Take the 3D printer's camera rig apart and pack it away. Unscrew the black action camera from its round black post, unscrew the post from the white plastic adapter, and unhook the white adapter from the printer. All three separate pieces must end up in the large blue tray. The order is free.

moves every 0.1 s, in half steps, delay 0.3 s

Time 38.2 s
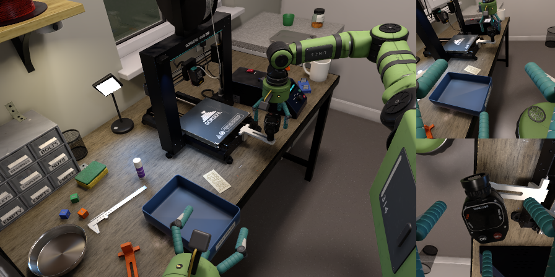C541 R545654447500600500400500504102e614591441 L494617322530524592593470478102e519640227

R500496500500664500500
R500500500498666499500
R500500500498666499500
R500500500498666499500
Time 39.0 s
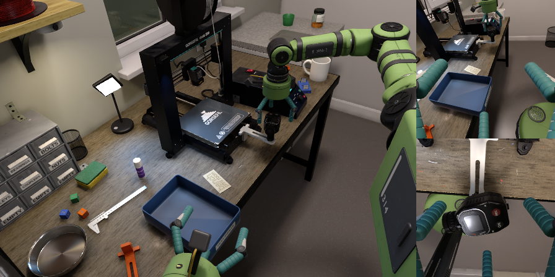C541 R545652448500600499512501599102e614590441 L494617323530524592593470478102e519640228

R498500499498666499500
R500500500500666500500
R500504500500666500500
R500510500500666500500
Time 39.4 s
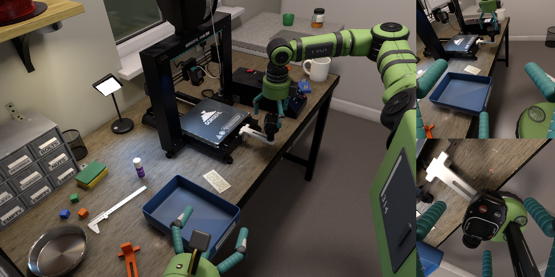C541 R544652447500600500585500553102e614590441 L494617322530524592593470478102e519640228

R500516500500658500500
R500518500498642499500
R500516500498608499500
R500510500498566499500
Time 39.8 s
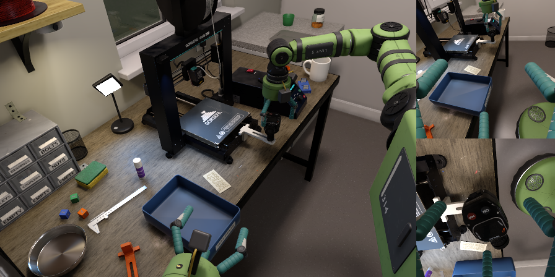C541 R544653447500600500595500468102e614590441 L494617322530524592593470478102e519640228

R500504500500530500460
R500500500500510500460
R500500500500502500460
R499500502500500500474
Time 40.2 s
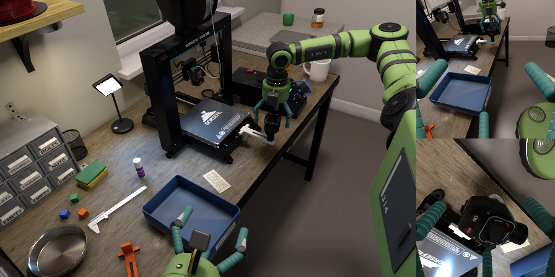C541 R544655447500600499562499422102e614591441 L494617323530524592593470478102e519640227

hold
hold
R496502503500480500495
R491500504502448501500
R485500503502406501500
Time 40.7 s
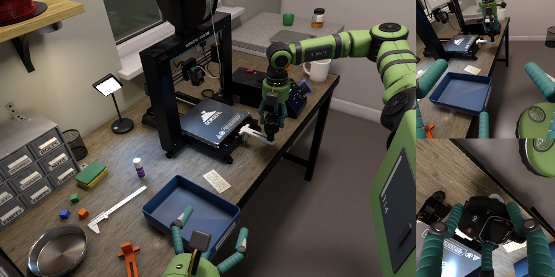C541 R544655447500600499561499421063e613591441 L494617322530524592593470478102e519640227

R479500503502372501500
R474502498499350502500
R475500492499340502500
R478502486501336503500
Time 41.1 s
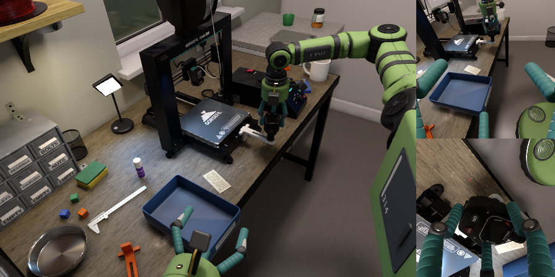C541 R544655448500600500576499435063e613592442 L494617322530524592593470478102e519640227

R480502483501334503500
R484502478501334503500
R489500477499334502500
R495502475499334502500
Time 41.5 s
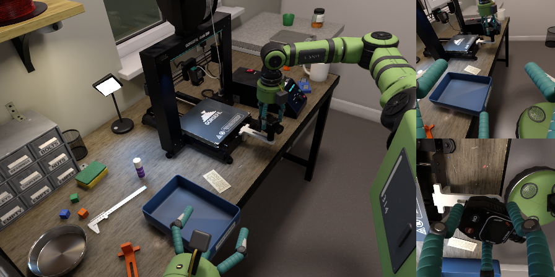C541 R540655447501600499599500511063e609597442 L494617322530524592593470478102e519640227

R500502473499334502500
R506502476499334502500
R512502477499334502500
R516502481499334502500
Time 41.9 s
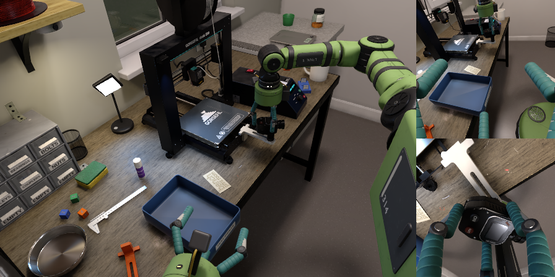C541 R538655443501600500554500584063e608599442 L494617322530524592593470478102e519640227

R521502486499332502500
R522502491498340499500
R521502497498354499500e520476497
R518498500498386499500e513484497
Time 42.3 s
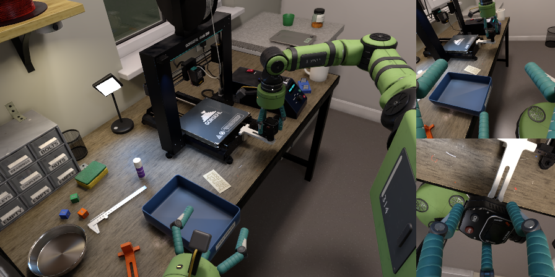C541 R540655440500600501469499595063e609597442 L494617322530524592593470478102e519640228

R511494501500430500500
R504486500500466500500
R502480501
R502478501
